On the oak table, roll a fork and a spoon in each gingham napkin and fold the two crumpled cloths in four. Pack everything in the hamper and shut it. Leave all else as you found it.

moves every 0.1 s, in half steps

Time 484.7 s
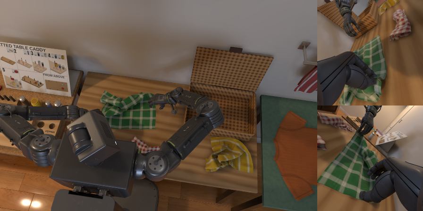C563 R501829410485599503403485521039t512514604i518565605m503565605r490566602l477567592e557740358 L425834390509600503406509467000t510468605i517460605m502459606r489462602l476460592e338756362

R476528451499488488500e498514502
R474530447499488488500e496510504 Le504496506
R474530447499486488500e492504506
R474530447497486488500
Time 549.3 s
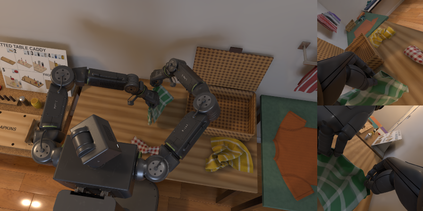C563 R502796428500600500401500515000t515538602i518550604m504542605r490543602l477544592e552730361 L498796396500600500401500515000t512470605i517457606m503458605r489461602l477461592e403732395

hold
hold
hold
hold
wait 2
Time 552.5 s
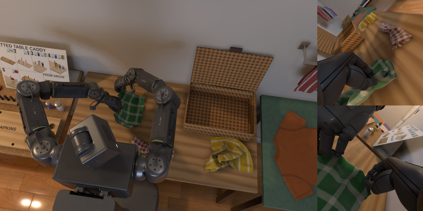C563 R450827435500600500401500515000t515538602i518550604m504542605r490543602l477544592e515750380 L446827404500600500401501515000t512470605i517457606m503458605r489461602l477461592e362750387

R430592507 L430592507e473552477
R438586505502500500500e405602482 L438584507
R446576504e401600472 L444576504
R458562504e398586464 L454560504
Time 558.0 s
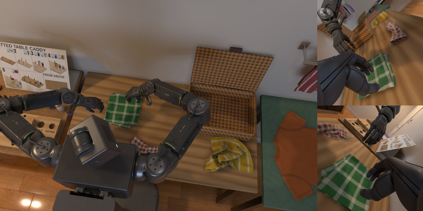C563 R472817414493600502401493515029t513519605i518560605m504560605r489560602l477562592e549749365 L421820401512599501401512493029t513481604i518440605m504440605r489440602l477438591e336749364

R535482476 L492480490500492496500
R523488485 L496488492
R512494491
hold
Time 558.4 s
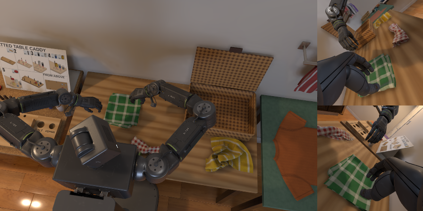C563 R477815412492600502401492515029t513519605i518560605m504560605r489560602l477562592e554748362 L420817400514599502402514489029t513481604i518440605m504440605r489440602l477438591e334749361

hold
hold
L500498498
R502498498
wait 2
R502494498 L500494498
R502482498e500490500 L502482498e502480504
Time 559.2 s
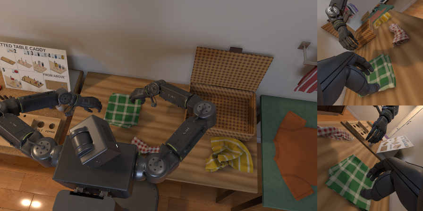C563 R477815412492600502401492515029t513519605i518560605m504560605r489560602l477562592e554748361 L420817400514599501402514489029t513481604i518440605m504440605r489440602l477438591e334749361

R502464498e500472500 L502464498e502462502
R502444496e500454500 L502444498e502446502
R500432496e500440500 L502432496e500438500
R500430496e500436500 L500430496e500436500
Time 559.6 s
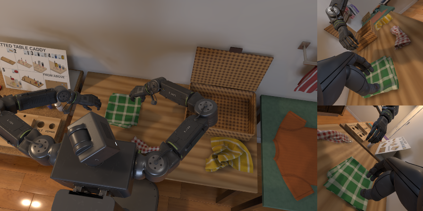C563 R477808412492600501401492515029t513519605i518560605m504560605r489560602l477562592e554742361 L420810400514599501402514489029t513481604i518440605m504440605r489440602l477438591e334742361

R500434498e498438502 L500434496e502438502
R500444498e498444502 L500446498e502442504
R500462500e496460502 L502462498e502454506
Re496480502
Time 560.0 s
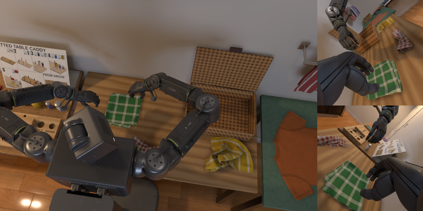C563 R477798412492600502401492515029t513519605i518560605m504560605r489560602l477562592e554733361 L420801400514599502402514489029t513481604i518440605m504440605r489440602l477438591e334732361

hold
hold
L500498498
hold
hold
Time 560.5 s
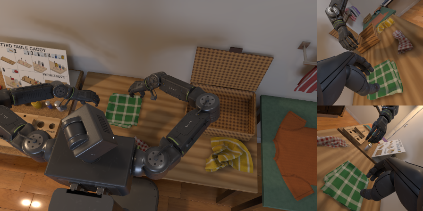C563 R477798412492600502401492515029t513519605i518560605m504560605r489560602l477562592e554732361 L420800400514599501402514489029t513481604i518440605m504440605r489440602l477438591e334730361

hold
B499495500
B496487500
B494478500
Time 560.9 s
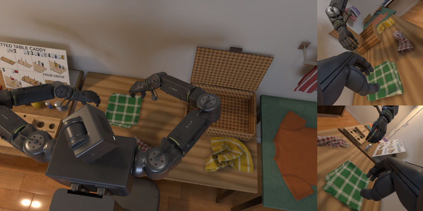C563 R479798411493600501401492515029t513519605i518560605m504560605r489560602l477562592e556732360 L422800399514599501402514489029t513481604i518440605m504440605r489440602l477438591e336730360

B492470500
B490463500
B487456500
B485449499
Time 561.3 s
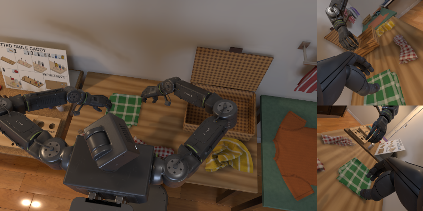C563 R496798404492600501401492515029t513519605i518560605m504560605r489560602l477562592e571732354 L438800392514599501402514489029t513481604i518440605m504440605r489440602l477438591e350730354

B484443499
R504498496 B483439500
B482435500
B481432500
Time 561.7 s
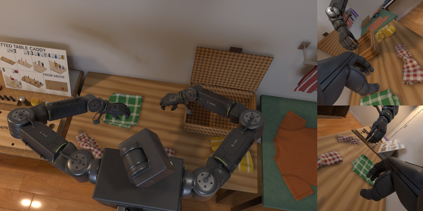C563 R521797392492600502401492515029t513519605i518560605m504560605r489560602l477562592e595732343 L463800380514599501402514489029t513481604i518440605m504440605r489440602l477438591e374730343

B481430499
B480430500
B480431500
B481433500
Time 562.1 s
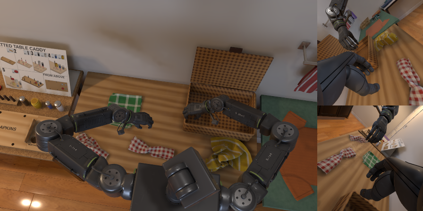C563 R549797380492600502401492515029t513519605i518560605m504560605r489560602l477562592e623732331 L492800368514599501401514489029t513481604i518440605m504440605r489440602l477438591e402730331

B482436499
B483439499
B484444500
B486450500
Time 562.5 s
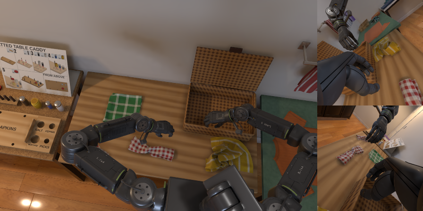C563 R573798369492600502401492515029t513519605i518560605m504560605r489560602l477562592e647732320 L516800357513599501401513490029t513481604i518440605m504440605r489440602l477438591e427730320

B488457500
R496498498500500500500 B490464500
B492471500
B494479500
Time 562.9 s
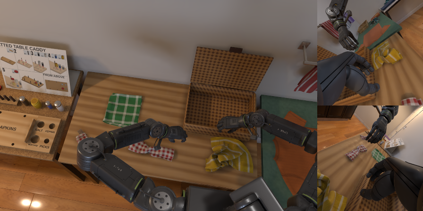C563 R587797363492600502402491515029t513519605i518560605m504560605r489560602l477562592e662732313 L530800351513599502401513490029t513481604i518440605m504440605r489440602l477438591e442730313

B497488500
hold
hold
hold
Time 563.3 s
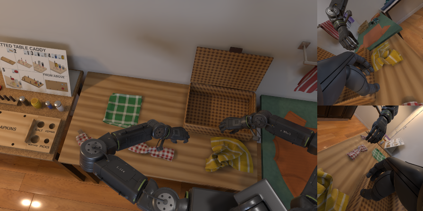C563 R588797363492600502401492515029t513519605i518560605m504560605r489560602l477562592e665732311 L531800351514599501401514490029t513481604i518440605m504440605r489440602l477438591e445730312

hold
hold
hold
hold
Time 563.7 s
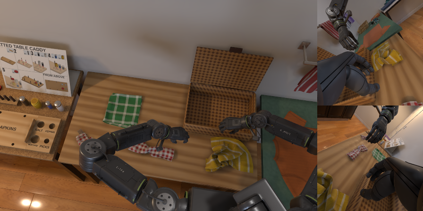C563 R589797362492600502401492515029t513519605i518560605m504560605r489560602l477562592e665732311 L531800351514599502401514490029t513481604i518440605m504440605r489440602l477438591e445730312

hold
R498500498
hold
hold
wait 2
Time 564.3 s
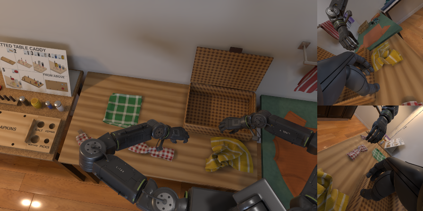C563 R588798362492600502401492515029t513519605i518560605m504560605r489560602l477562592e665732312 L531800351514599501401514490029t513481604i518440605m504440605r489440602l477438591e445730312

R492498494500502508500
R477496489503508522500
R461492486504516542500e519534477
R453484484507528558500e526550465
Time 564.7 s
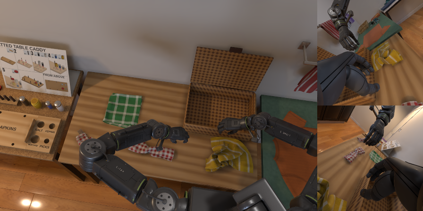C563 R585797361482598503403482518029t513519605i518560605m504560605r489560602l477562592e667734310 L531800351514599501401514490029t513481604i518440605m504440605r489440602l477438591e445730312

R460478492509546570500e536562448
R482480501509566572500e541574432
R521492511505588564500
R567518513496606546500e548578400
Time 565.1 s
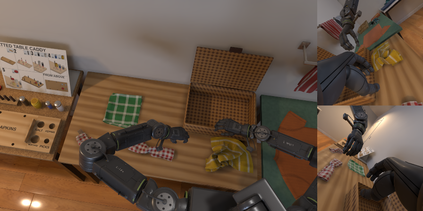C563 R579794362450585518426448543029t513519605i518560605m504560605r489560602l477562592e673744301 L531800351514599501401514490029t513481604i518440605m504440605r489440602l477438591e445730312

R612552501483618523500e545570390
R647588473468618497500e543556386
R665616433451610476500e537540388
R665628393440592461500e531524396
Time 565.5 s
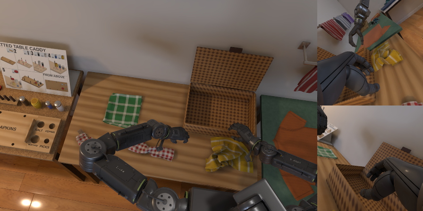C563 R599804361462585536471452583029t513519605i518560605m504560605r489560602l477562592e680754283 L531800351514599501401514490029t513481604i518440605m504440605r489440602l477438591e445730312

R648620365432572453500e528510409
R624600356434552455500e521500425
R594574370442536463500e515496443
R564546401457522472500e510496464
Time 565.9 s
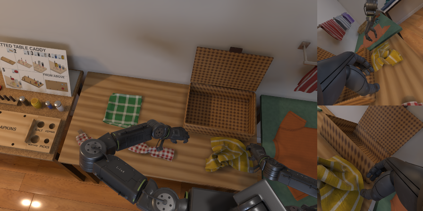C563 R621821339492599512496488599029t513519605i518560605m504560605r489560602l477562592e684754270 L531800351514599501401514490029t513481604i518440605m504440605r489440602l477438591e445730312

R535524440473510483500
hold
hold
hold
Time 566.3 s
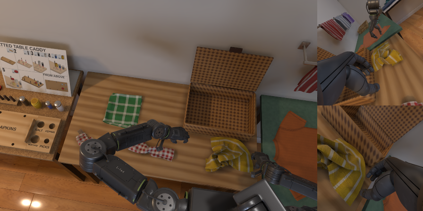C563 R626825332500600500500500600029t513519605i518560605m504560605r489560602l477562592e684754267 L531800351514599501401514490029t513481604i518440605m504440605r489440602l477438591e445730312

hold
R500502498t500499499i500502500m500502500r500501500l500502500 L514506499504502502500t500502500i500498500m500498500r500498500l500497500
R500506498t500496499i500504500m500504500r500504500l500505500 L528512505506502502500t500504500i500497500m500497500r500496500l500496500
R500512500500502500500t500496500 L548522508510504504500r500497500
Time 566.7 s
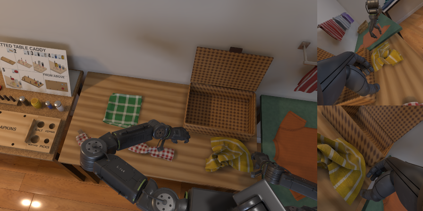C563 R626825332500600500500500600031t513518604i518562605m503561605r489562602l477564592e684754267 L533800351513599503401513490031t512482604i518439605m504438605r489438602l477436591e446730314

R502514502 L561530511512504503500t500502500
R502516502 L569534513516506505500
R502516502 L573534513516506505500
R500516500 L573534513518506505500
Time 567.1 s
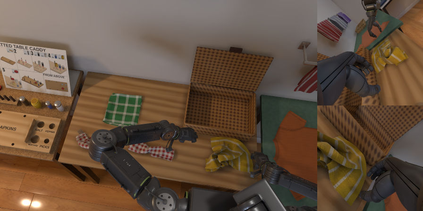C563 R626827332500600500501500600037t513515605i518564605m503564605r489564602l477567592e684755268 L543806354510599509401511494035t512484604i518437605m504437605r489437602l477435591e454732323

R500516500500502500500 L573534513516506503500
R500516500 L573534513516506503500
R500516500 L573534513516508503500
R502516500 L573534513518506505500
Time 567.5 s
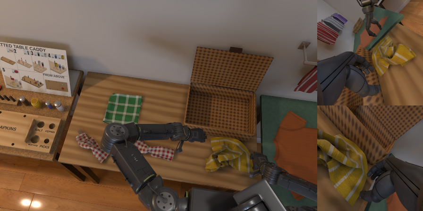C563 R626830333500600500502500600037t513514605i518564605m503564605r489564602l477567592e683757268 L554811356508598518400509498035t512484604i518437605m504437605r489437602l477435591e464736331

R502516500 L573534515518506505500
R500516502500502500500 L571534515518506505500
R500514502 L571536515518506505500
R500516502 L569538515518506505500
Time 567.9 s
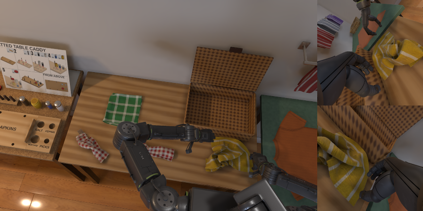C563 R626833333500600500502500600037t513514605i518564605m503564605r489564602l477567592e682758268 L566817359506596526400506503035t512484604i518437605m504437605r489437602l477435591e474744336

R500516502 L567542513516506503500
R500516500 L563546513516506503500
R500516500500502498500 L557554513518506501500
R500516500 L551558514518506501500
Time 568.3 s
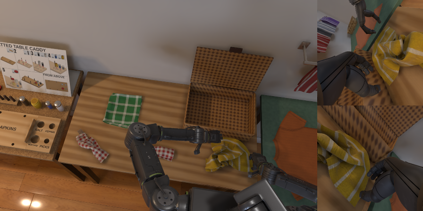C563 R627836334500600500503500600037t513514605i518564605m503564605r489564602l477567592e681760269 L576824362505594535400503506035t512484604i518437605m504437605r489437602l477435591e484753338

R500516500 L545564514518506501500
R500514502 L539562512516506499500
R500512502 L535558510514504499500
R500510500502502500500 L526550507512504499500
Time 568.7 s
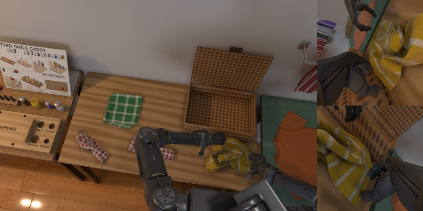C563 R627838334501600499503501600037t513514605i518564605m503564605r489564602l477567592e681761269 L583834365506590542401502510035t512484604i518437605m504437605r489437602l477435591e492761337

R498508500 L520540505510502500500
L512524503508502500500
R498502498500500500500
hold
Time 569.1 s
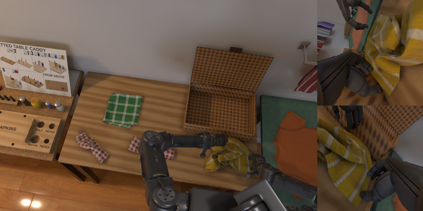C563 R627840334500600500504500600037t513514605i518564605m503564605r489564602l477567592e680762269 L586839366507588546401502511035t512484604i518437605m504437605r489437602l477435591e496766335

hold
L498500498
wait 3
R496498500 L496500500
hold
hold
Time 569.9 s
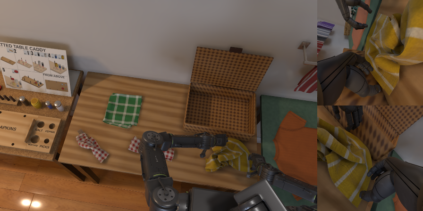C563 R627840334500600500504500600037t513514605i518564605m503564605r489564602l477567592e680762269 L586840366507588547401502511035t512484604i518437605m504437605r489437602l477435591e496766335

hold
hold
R498502498 L498502498
R498506498 L498508498
R498510498 L500514498
